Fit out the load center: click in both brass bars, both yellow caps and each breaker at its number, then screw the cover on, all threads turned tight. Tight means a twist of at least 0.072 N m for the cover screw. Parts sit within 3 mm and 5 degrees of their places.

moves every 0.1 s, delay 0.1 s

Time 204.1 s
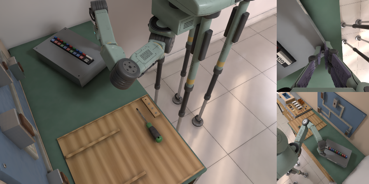C553 R454707479500600500597500524008e484663396

R503501498499560500500e501502499
R503501497500561500500e503501499
R502501497499560500500e504498498
R502501496499560500500e502502498
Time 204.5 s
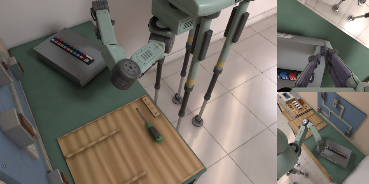C553 R455707479500600501582501443008e485663395

R501501496499561500500e502502498
R500501496500560500500e505499498
R500501496499560500500e503500498
R499501496499559500500e501502499
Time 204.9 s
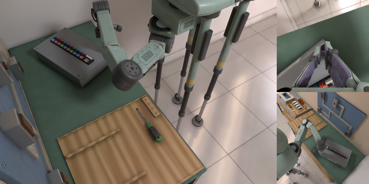C553 R456707478500600501502501400008e487664394

R498501497500559500500e502501499
R498501497500550500500e500503500
R498501498500540500500
R499501499500524500500
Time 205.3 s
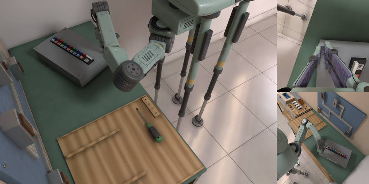C553 R456707477500600500438500422008e487664394

hold
hold
hold
R500501500500500500510
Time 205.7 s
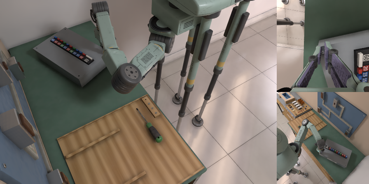C553 R455707476500600500423500436008e486668394

R500501500500500500507
hold
R500500500
R500500501500492500500
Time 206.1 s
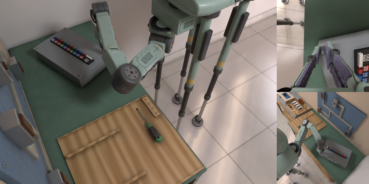C553 R455708476500600500423500437015e486668394

R501500501500479500500
R501500501500465500500e513476501
R501500502500452500500
R501500503500444500500
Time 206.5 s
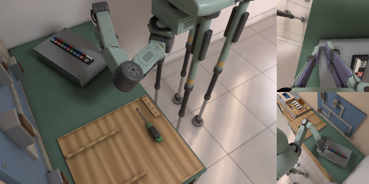C553 R456708477500600500442500418015e488663394

R501500503500441500500e510477505
R500500503500442500500e503489503
R499500503500442500500e495502501
R498500503500442500500e495503500
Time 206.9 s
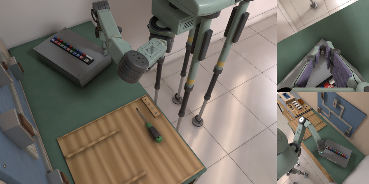C553 R456708478500600500529500404015e492653396

R498500503500442500500e495503501
R498500502500440500500e498498502
R498500501500441500500e500497501
R497500500500441501500e500498501
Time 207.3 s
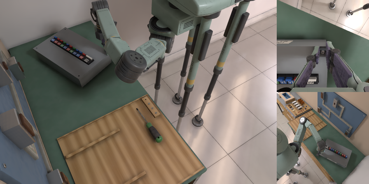C553 R455708479500600500585500447015e490653396

R497500500500441501500e497503500
R497500500500441500500e497504499
R497500499500442500500e499501500
R497500498500441500500e500502499
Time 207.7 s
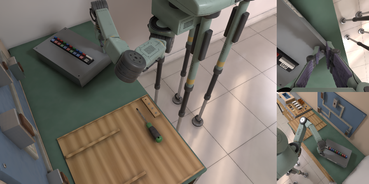C553 R454708479500600500596500528015e490654396

R497500498500441500500e502499499
R498500498500442500500e503498499
R499500497500442500500e502501499
R500500497500442500500e504500498
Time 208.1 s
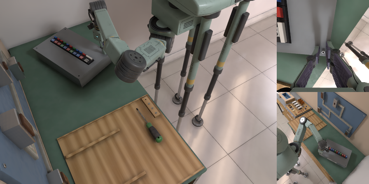C553 R453708478500600500544500590015e490653396

R500500497500442500500e504499499
R501500497500441500500e503501499
R501500497500442500500e505499498
R502500497500441500500e505497500
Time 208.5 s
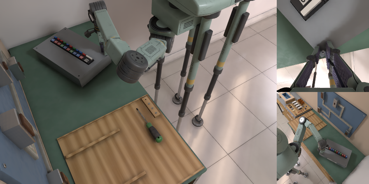C553 R453708477500600500464500593015e492654396

R502500498499440500500e502500499
R502500499500447500500e506494500
R502500499500455500500e509488502
R502500499500469500485e506492501
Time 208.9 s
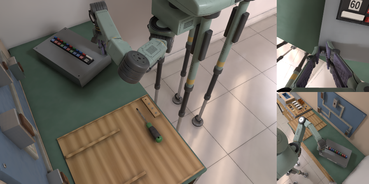C553 R454708476500600500408500539015e494652395

R501500500500486500500
hold
hold
hold
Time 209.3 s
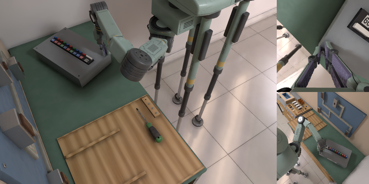C553 R454708476500600500401500511008e495650395

hold
hold
hold
R500500500500507500500
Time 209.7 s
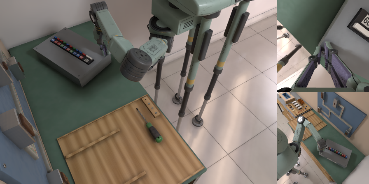C553 R454708476500600500401500512008e495650395

R499500501500520500500
R498500501500536500500e485523497
R498500502500548500500
R498500502500556500500
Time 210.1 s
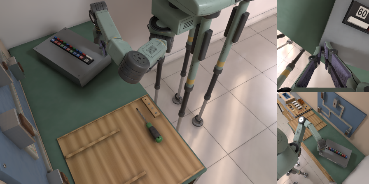C553 R453708476500600500411500545007e490658394

R498500503500558500500e485520500
R499500503500558500500e492508501
R500500503500558500500e496502501
R501500503500559500500e498499502
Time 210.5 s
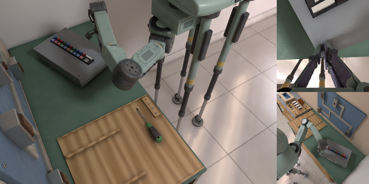C553 R453708477500600500462500593007e486663395

R501500503500559499500e495503502
R502500503500559499500e496501502
R502500502500559500500e497502501
R503500502500558500500e499501500
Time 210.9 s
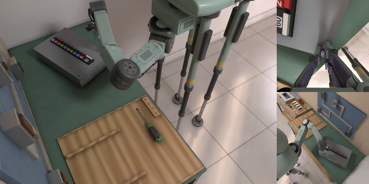C553 R453708479500600500543500590007e484664395

R503500501500559500500e501499500
R503500500500560499500e500499501
R504500500499559500500e500500500
R503500499499559500500e501498500
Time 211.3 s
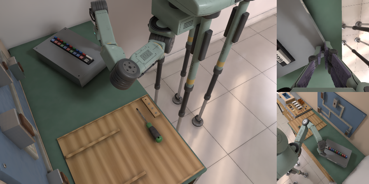C553 R454708479500600500596500529007e484664396

R503500498499559500500e502500498
R503500497500558500500e503502498
R502500497499558500500e503500498
R502500497499559500500e505495499
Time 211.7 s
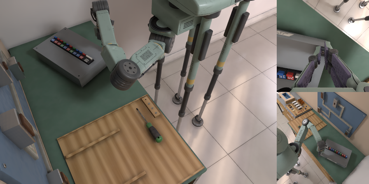C553 R455708479500600501586501449007e485664395

R501500496499558500500e505496499
R500500496500559500500e503501499
R500500496500558500500e503502498
R499500496499559500500e502500499
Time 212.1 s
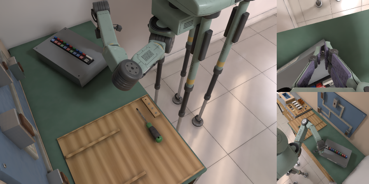C553 R456708478500600500520500402007e486664394

R498500496499559500500e501502498
R498500497500554500500e495512499
R498500498500544500500
R498500499500531500500
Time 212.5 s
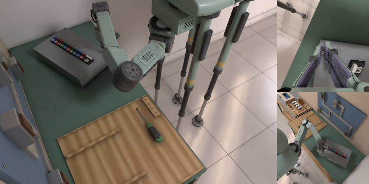C553 R456708477500600500443500418007e486666394

R499500499500515500500
hold
hold
R500500500500499501510
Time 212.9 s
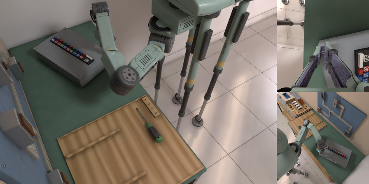C553 R455708476500600500423500437007e484671394

R500500500500499501507
R500500500500500500500
hold
R500500500500498500500
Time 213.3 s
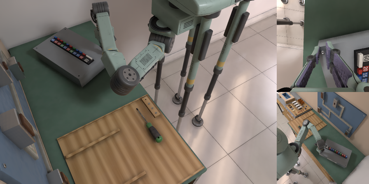C553 R455708476500600500423500436015e484671394

R500500501500486500500
R501499501500472500500
R501499502500458500500e514473500
R502500503500448500500
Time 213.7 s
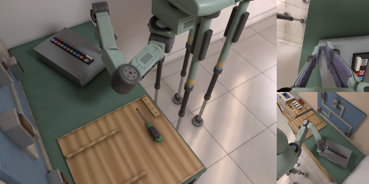C553 R455708477500600500443500418015e487664394

R501500503500443500500
R500500503500441500500e512474504
R499500503501442500500e506486503
R499500503501442500500e500496502
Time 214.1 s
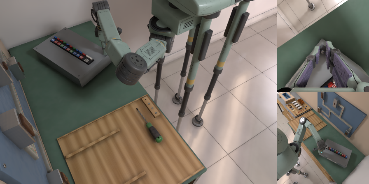C553 R456708478500600499509499400015e491655395

R499499502500441500500e496502501
R498500502500442500500e495504501
R497500502500442500500e497501501
R497500501500441500500e498499501
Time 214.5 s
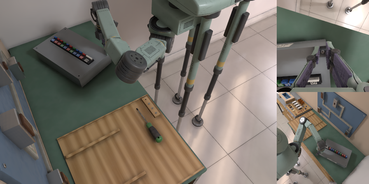C553 R455708479500600500579500439015e490654396

R497500501500441500500e499498501
R497500500500441500500e500498501
R497500499500442500500e500499501
R498500498500440500500e500503499
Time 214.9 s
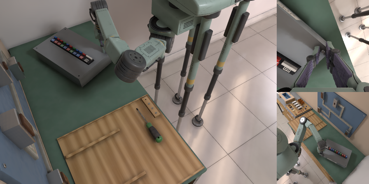C553 R454708479500600500599500517015e490653397

R498500498500441500500e502499500
R498500498500441500500e502498501
R498500497499442500500e500501499
R499500497500441500500e499506498
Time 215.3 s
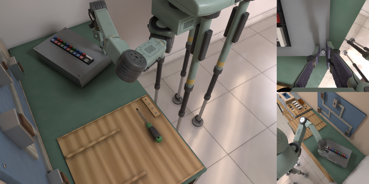C553 R453708478500600500544500590015e490653396

R500500497500441500500e504499499
R501500497500442501500e505499499
R501500497499441500500e503501498
R501500497500442500500e504498499
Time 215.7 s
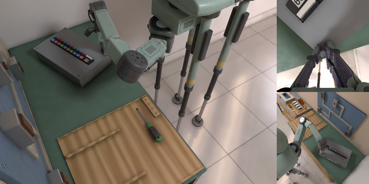C553 R453708477500600500473500596015e492653396

R502500498500441500500e504498499
R503500498500444500500e507494500
R502500499500451500500e503500499
R502500499500461500485e503497500
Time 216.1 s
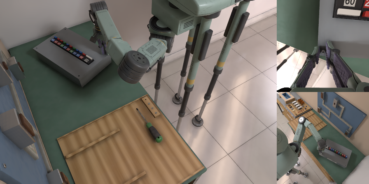C553 R454708476500600500408500538015e494652395

R501500500500477500500
hold
hold
hold
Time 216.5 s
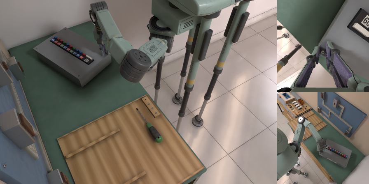C553 R454708476500600500401500511015e494651395

hold
hold
hold
hold
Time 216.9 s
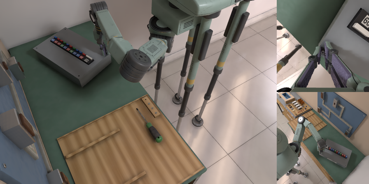C553 R454708476500600500401500512008e494651395

hold
R500500501500502500500
R500500501500513500500
R499500501500527500500
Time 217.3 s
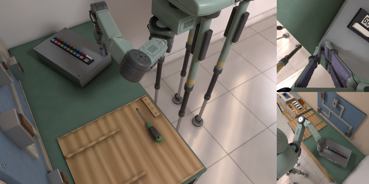C553 R454708476500600500401500513008e494651395

R498500501500543500500e483527497
R498500502500553500500
R498500503500559499500e482524500
R499500503500559499500e489514500
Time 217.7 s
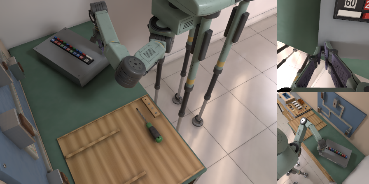C553 R453708476500600500428500569008e487662395

R500500503500560500500e495505501
R500500503500560500500e499498501
R501500503500559499500e496502501
R502500503500560499500e497501501
